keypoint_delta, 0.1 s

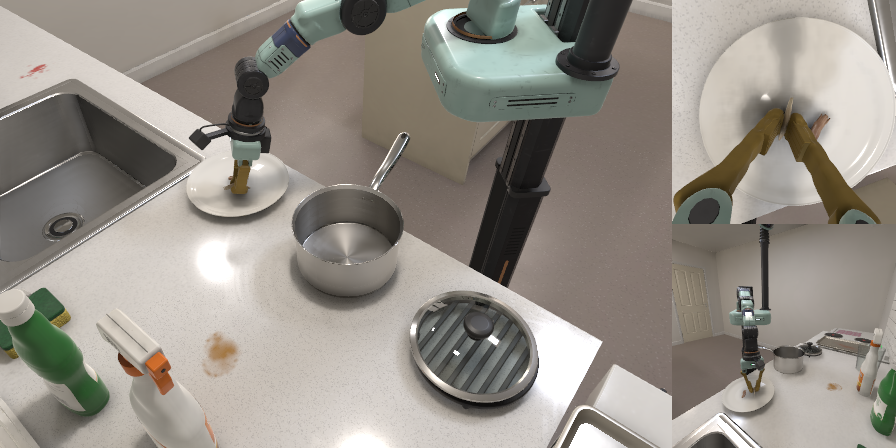R -189 640 728, -22 97 -5, -23 0 97, 4. Camera 666, 0 72 70, 100 1 0

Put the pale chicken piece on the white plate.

R500500500503500485497500514
